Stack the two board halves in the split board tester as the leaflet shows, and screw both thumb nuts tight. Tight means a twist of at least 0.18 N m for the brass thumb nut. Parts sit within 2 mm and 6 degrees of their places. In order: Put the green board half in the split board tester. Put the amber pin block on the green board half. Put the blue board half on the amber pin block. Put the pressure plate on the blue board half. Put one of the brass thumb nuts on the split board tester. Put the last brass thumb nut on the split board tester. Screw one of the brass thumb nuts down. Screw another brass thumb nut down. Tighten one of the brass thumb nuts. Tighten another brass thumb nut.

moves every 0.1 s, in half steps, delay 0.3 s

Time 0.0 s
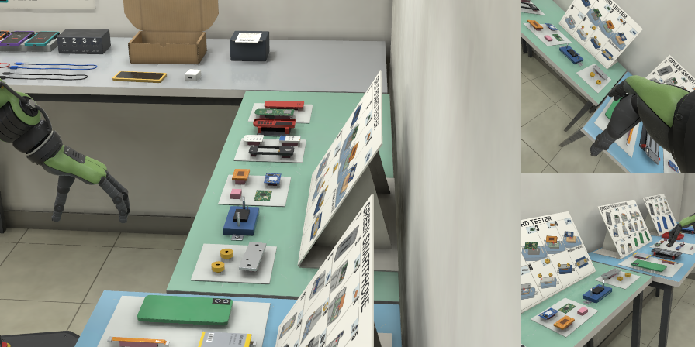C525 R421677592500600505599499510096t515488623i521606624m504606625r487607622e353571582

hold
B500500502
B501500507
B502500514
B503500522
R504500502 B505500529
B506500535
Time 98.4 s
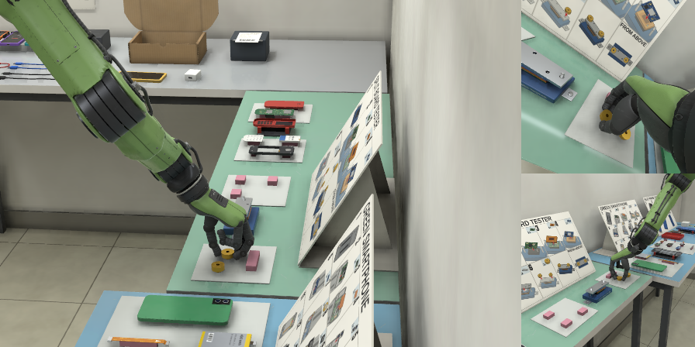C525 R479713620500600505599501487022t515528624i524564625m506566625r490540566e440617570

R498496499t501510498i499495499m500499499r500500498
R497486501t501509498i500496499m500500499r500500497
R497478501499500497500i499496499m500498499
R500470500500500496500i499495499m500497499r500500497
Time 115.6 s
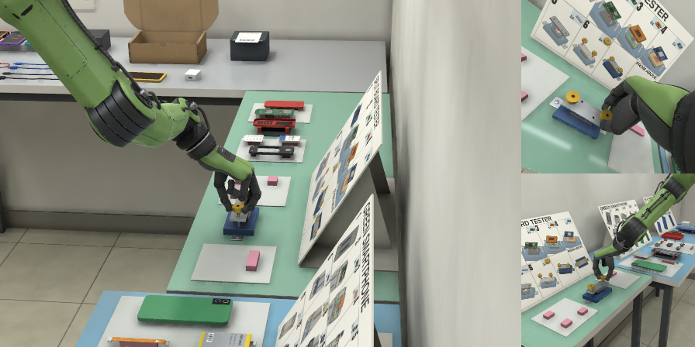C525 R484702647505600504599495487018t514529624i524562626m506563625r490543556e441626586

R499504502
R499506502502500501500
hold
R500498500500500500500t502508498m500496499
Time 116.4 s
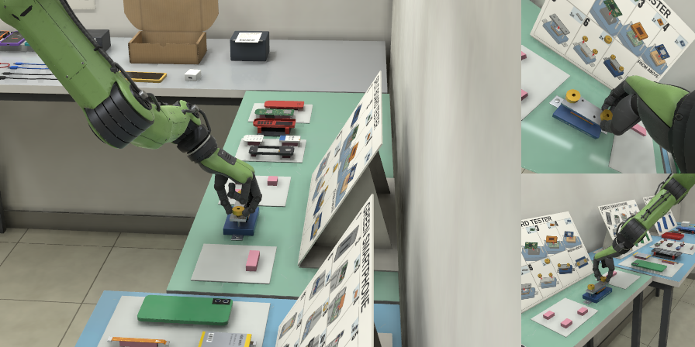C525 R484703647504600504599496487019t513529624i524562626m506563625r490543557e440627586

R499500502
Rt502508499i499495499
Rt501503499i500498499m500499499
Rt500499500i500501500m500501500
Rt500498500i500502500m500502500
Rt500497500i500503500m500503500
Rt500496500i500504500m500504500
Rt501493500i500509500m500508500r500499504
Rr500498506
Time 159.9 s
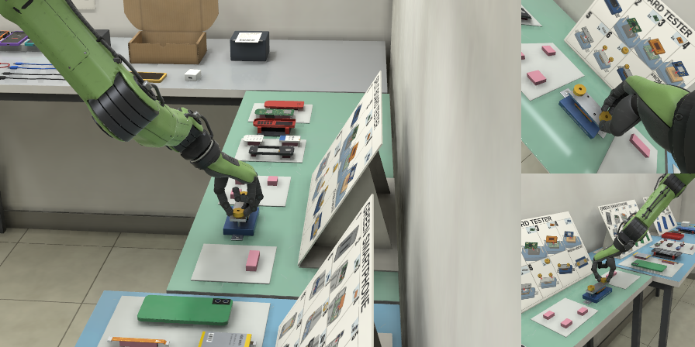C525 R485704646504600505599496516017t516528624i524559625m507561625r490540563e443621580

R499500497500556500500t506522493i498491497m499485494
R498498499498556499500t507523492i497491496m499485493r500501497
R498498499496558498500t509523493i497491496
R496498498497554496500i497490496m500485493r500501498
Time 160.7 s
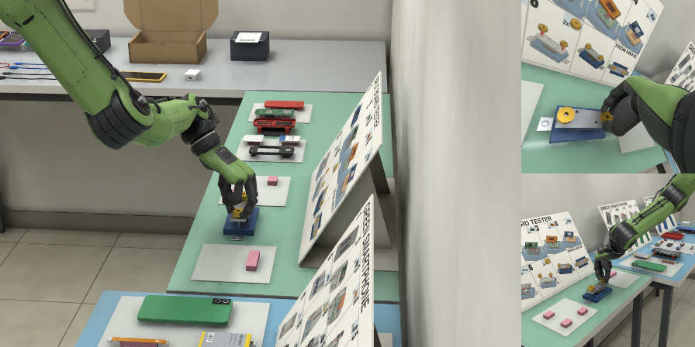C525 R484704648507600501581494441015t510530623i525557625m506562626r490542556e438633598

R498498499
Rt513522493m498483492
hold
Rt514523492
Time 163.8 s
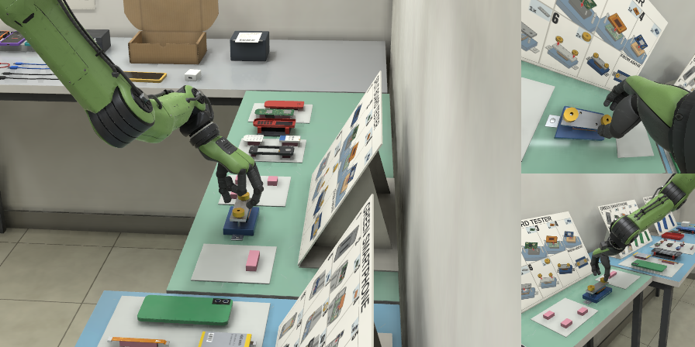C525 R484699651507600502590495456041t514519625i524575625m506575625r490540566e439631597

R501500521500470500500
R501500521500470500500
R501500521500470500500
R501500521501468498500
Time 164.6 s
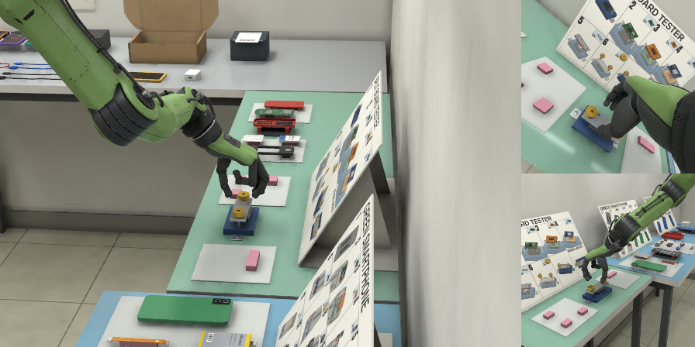C525 R486699659504600504600496502041t514519625i524575625m506575625r490540566e441629593

R501502516502472496500
R501506512501480498500
R502512510500490500500
R501518507499496502500
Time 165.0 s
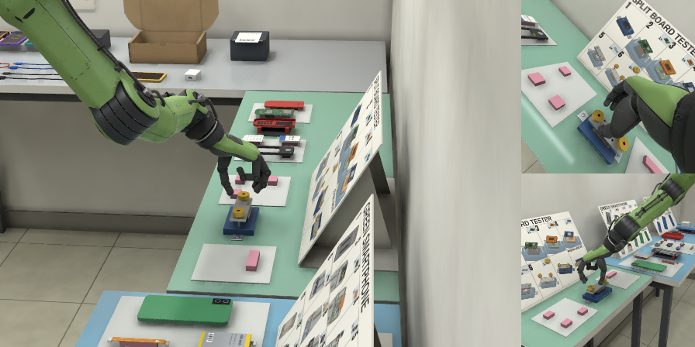C525 R488699664505600506597494524041t514519625i524575625m506575625r490540566e442628591

R498520504
R500512500
hold
R500500500
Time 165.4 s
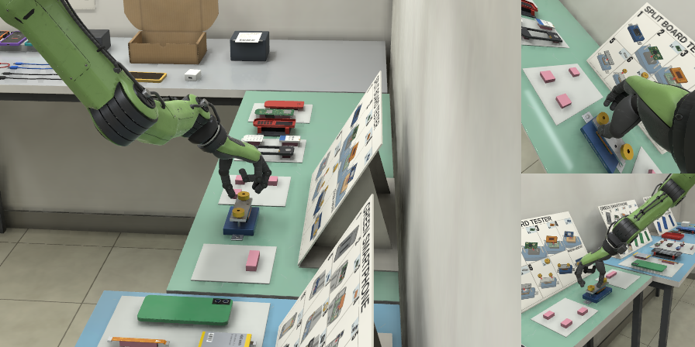C525 R488702666505600506594493533041t514519625i524575625m506575625r490540566e441629592

R500500500500500500500
Rt501504500i500498500m500498500
R499500502t501506500i500495500m500495500
R498500504
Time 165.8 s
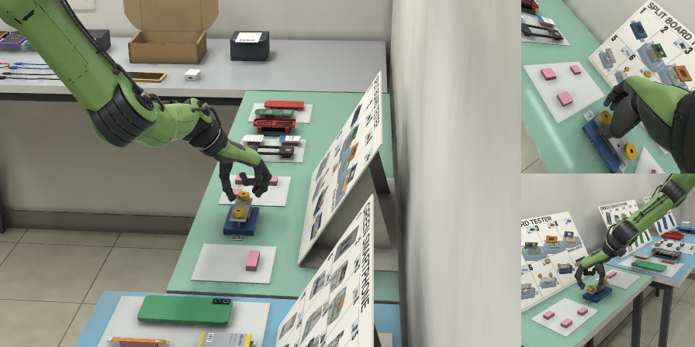C525 R488704666504600506594494534041t514519625i524575625m506575625r490540566e440629593

Rt500505500i500495500m500495500
Rt500505500i500495500m500495500
Rt500505500i500495500m500495500
Rt500500499i500495500m500495500
Rt500500499i500495500m500495500
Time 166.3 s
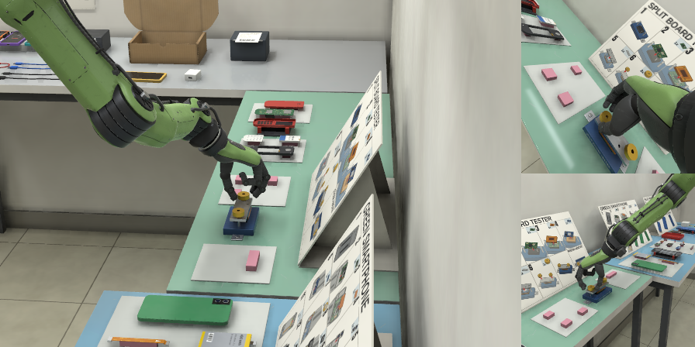C525 R488704666504600506594494534030t515525625i523569625m506570625r490540566e440629593

Ri500495500m500495500
Ri500495500m500495500
Ri500495500m501500500
Rt500503500i500499500m500498499
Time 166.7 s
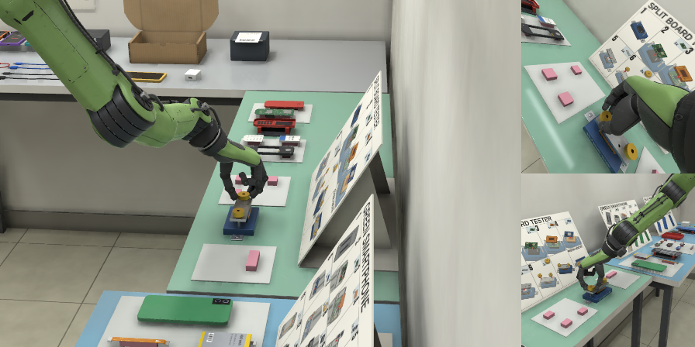C525 R488704666504600506594494534023t515526624i524563625m506563625r490540566e440629593

R498500499500502500500t501513497i499495498m500494497r500500498
R500500500500518504500t502521494i498491496m499489495r500500497
R502498501498538508500t501518495i498492497m500491496
R502498501498550508500i499491497m500490496r500500497
R501498498498554508500r500500497
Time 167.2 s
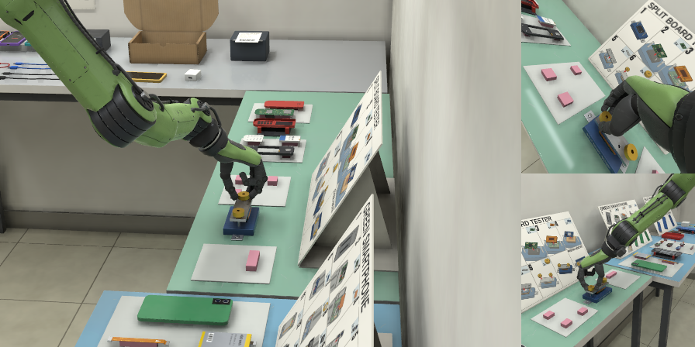C525 R488704666504600506594494533019t515526624i524560626m506561625r490540566e440629593

R501498498501554507500t503519495m499489496
R499498497501554507500t505521494m498487495r500500497
R499498497500554504500t506524492i498492497m498486494
R499500497500554504500i497491496m499485493r500501497
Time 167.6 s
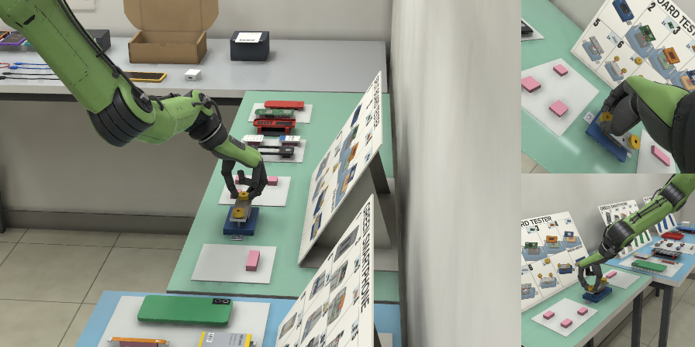C525 R488704666500600505600500500016t513528624i524557625m507561625r490540562e438632601

R499500497499554502500
R497498496499554502500t504524492r500501498
R496498498500552500500
R496500498498552499500
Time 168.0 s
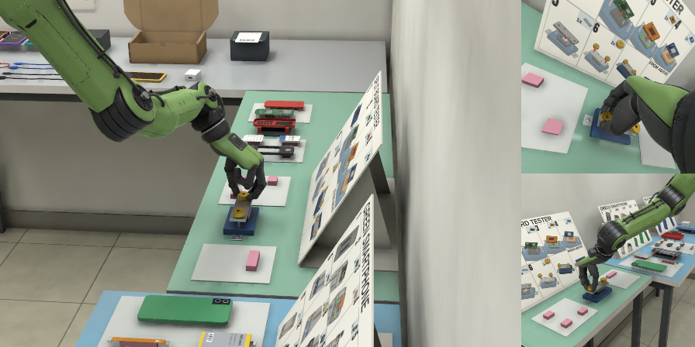C525 R487704667498600506594503466016t515528624i524557625m506561626r490540559e437634611

R496498500498536499500r500501499
R496498500
R496500500500502500500
hold
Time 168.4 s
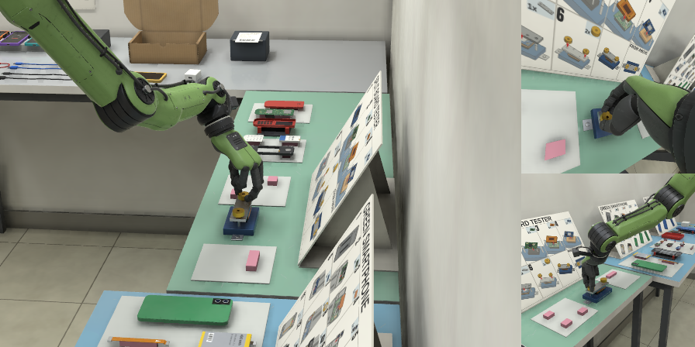C525 R486704667501600506570504429016t514528624i523557624m507561625r490542557e437634622

R498498499
hold
Rt506524491i499491497r500501500
hold
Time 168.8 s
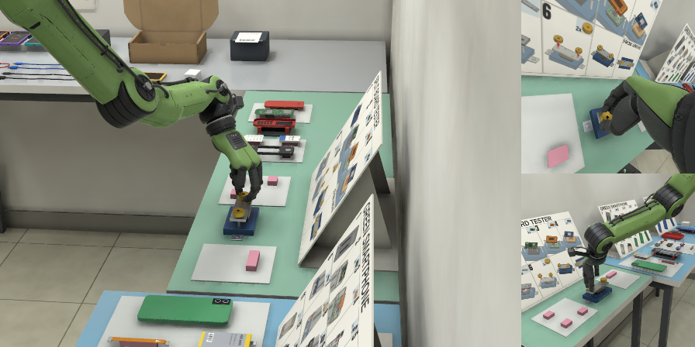C525 R486704667501600505565503424016t514528624i523557625m507561626r490542556e437633624

hold
hold
hold
hold
hold
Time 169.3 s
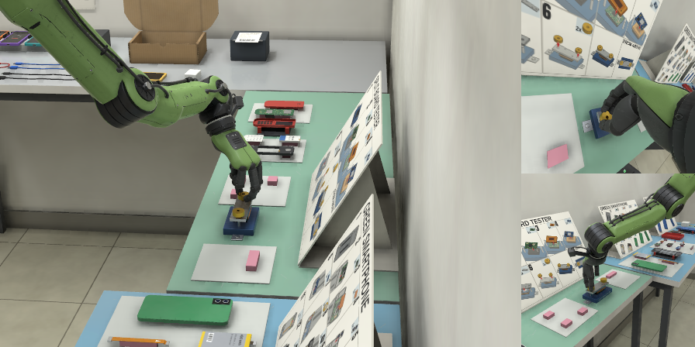C525 R486704667501600505565503424016t515529624i524557625m507561626r490543556e437633624

Rt502514496i499495498m499491496
Rt500501500i500499500m500499500
Rt500499500i500501500m500501500
Rt500498500i500503500m500503500
Rt500497500i500504500m500503500
Rt500494500i500510500m500508500r500499502
Rt500490500i499515500m499511500r500498506
Rt500495500i499512500r500497507
Rr500498506
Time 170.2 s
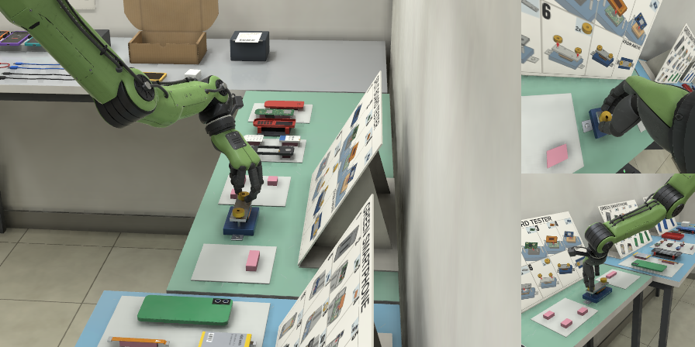C525 R486703667501600505565503424023t515525624i525561625m507565626r490543556e437633624

Rr500499504
Rr500500503
hold
hold
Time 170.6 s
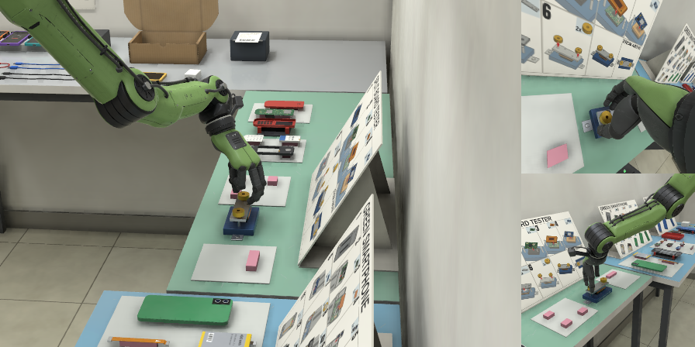C525 R486703667501600505565503424041t515518624i524574625m506575626r490540563e437633624

R500500500502482501500
R500500500502460501500
R498500499502442501500
R497500501500432500500
R499500502499426497500
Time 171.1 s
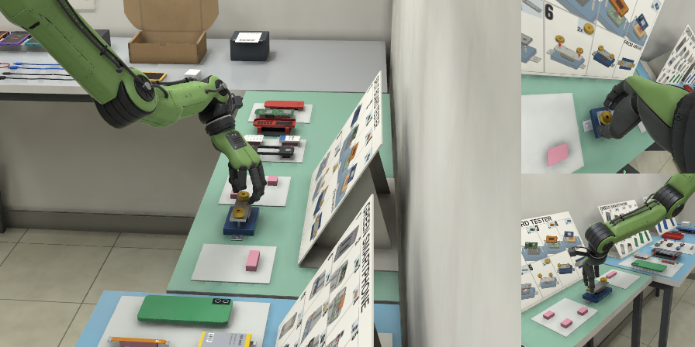C525 R486703667501600506569503428041t515519624i524575625m506575626r490540566e437634623

R498500504498424495500
R496502503499424493500
R496502503501428489500
R496500500503442490500
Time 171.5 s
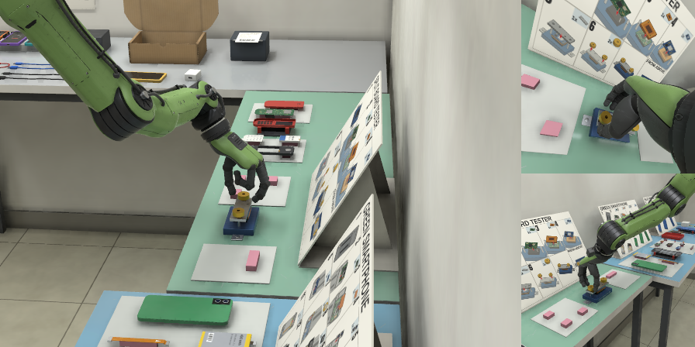C525 R487703666499600505595503468041t515519624i524575625m506575626r490540566e438634609

R496500500502460492500
R497500501502480496500
hold
hold
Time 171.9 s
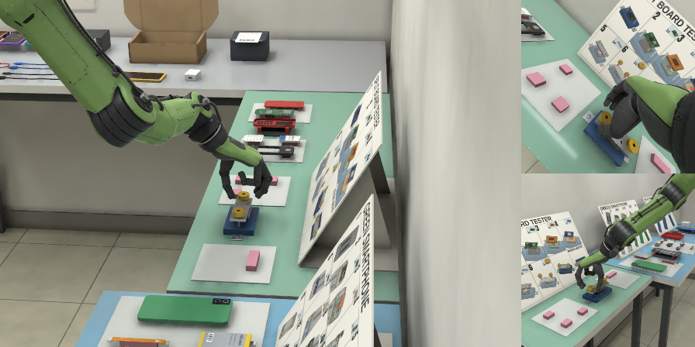C525 R488703666502600505598497520041t515519624i524575625m506575626r490540566e440631597

hold
R498502499500500500500t500504500i500497500m500495499
Rt500505500i500496500m500494499
Ri500496500m500494500
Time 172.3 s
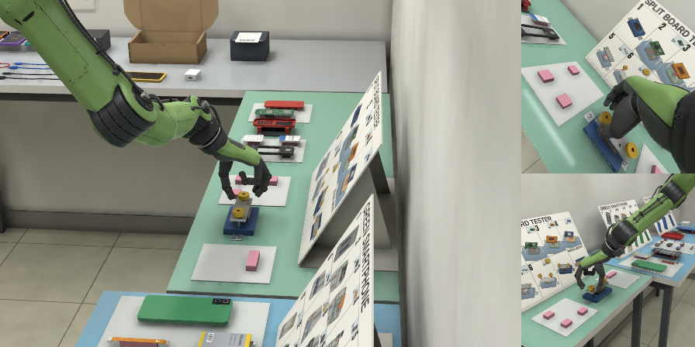C525 R488703666504600506596495529041t515519624i524575625m506575626r490540566e440630594

Rt499504500i500496500m500495500
Rt499504500i500496500m500495500
Ri500496500m500495500
Rt500504500i500496500m500495500
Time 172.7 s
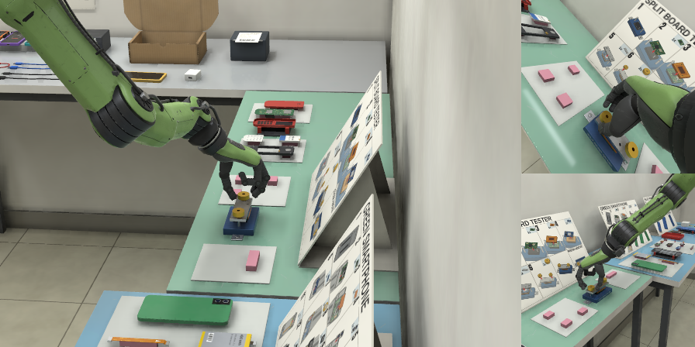C525 R488704666503600506596495529032t516523624i524571625m506569625r490540566e440630594

Rt500499500i500496500m500495500
Rt500499500i500496500m500495500
Ri500496500m500500499
Ri500496500
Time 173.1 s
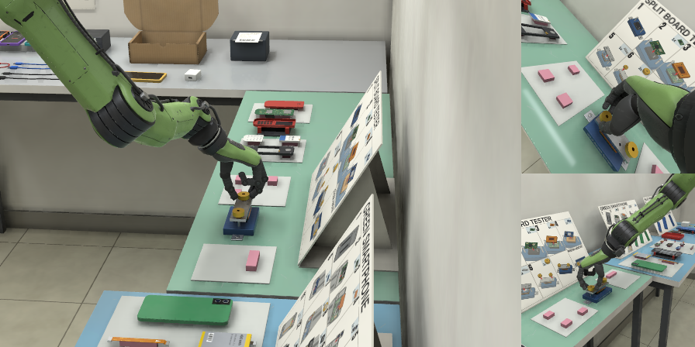C525 R488704666503600506596495529023t515526625i524566625m506563625r490540566e440630594

Ri500496500m500501499
Ri500495500
R500500500500504500500t501510498i499497499m500496499
R501500498500524504500t502517495i498493497m499493497r500500497
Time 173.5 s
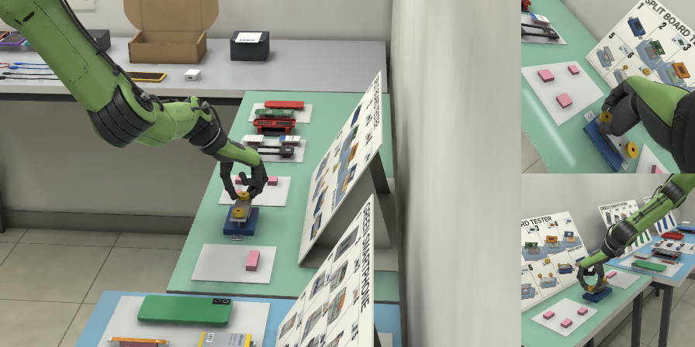C525 R488704666503600506596495529022t515525624i524561625m506563625r490540566e440630594

R501500498498544508500t502519495i498493497m499492497
R503500499498554508500i498491497r500500497
R503498499498556508500m500492497r500500497
R502498496499556506500t502517495
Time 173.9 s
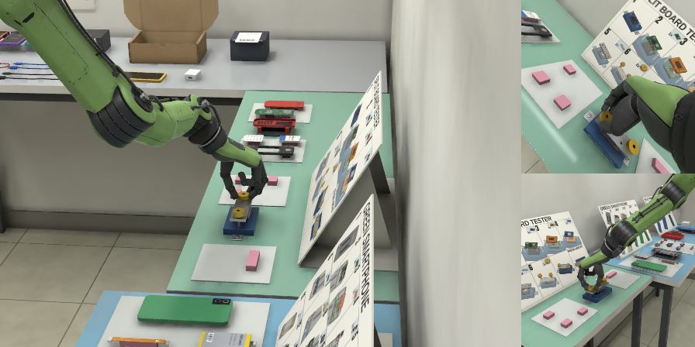C525 R488704666502600506598497517018t515528624i524560625m506562624r490540564e439631596

R501500494500556504500t504520494m500489496r500500497
R501498494501556503500t505522493i499492497m499488495r500501497
R498498495499554502500t506523493m499487495
R498500495499542502500t506523492r500501498
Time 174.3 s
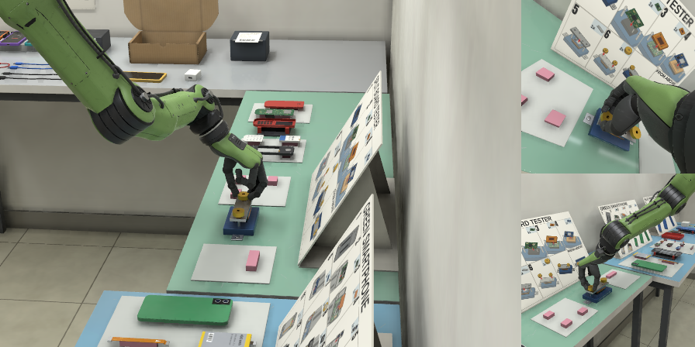C525 R487704667499600506597503476016t512529624i523558625m507563625r490540561e438633606

R498500495500528500500m499486494r500501498
R498498495500520500500
R496500494498518499500
R497500496498520499500
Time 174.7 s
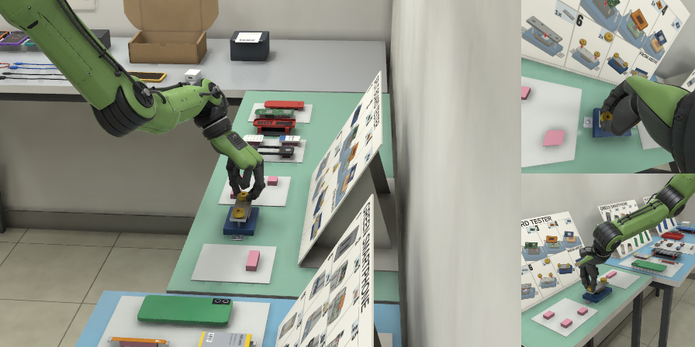C525 R487703667499600506583504445016t512529624i524557624m507563625r490542558e437634616

R497500496498518499500t507523492r500501499
R496500496500512500500
hold
hold
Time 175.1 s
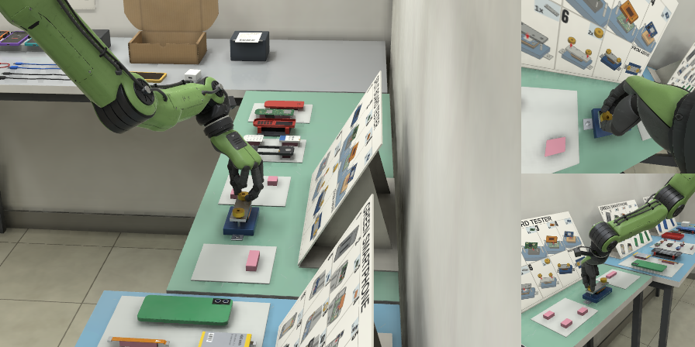C525 R486703667500600506575504434016t512529624i524557624m507563625r490542556e437634620

hold
R498498499500500500500t508523492
hold
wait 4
Rt509523492m499486493
